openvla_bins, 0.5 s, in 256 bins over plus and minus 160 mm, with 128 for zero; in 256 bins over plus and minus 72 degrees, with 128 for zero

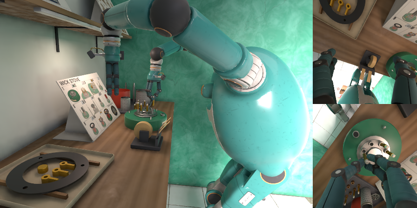R -17 -38 1108, -8 98 18, -76 5 -65, 0, tips 0 -7 146, 12 12 147, -12 6 146. L -163 -61 736, -4 97 25, -24 -25 94, 126, tips 0 75 145, 12 -74 147, -12 -74 147. Base. Camera 386, 4 -97 -24

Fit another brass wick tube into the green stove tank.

129 137 127 128 128 128 0 128 128 128 128 128 128 128 128 128 128 128 128 128 128 128 255 128 128 128 128 128 128 128 128 128 128 128 128
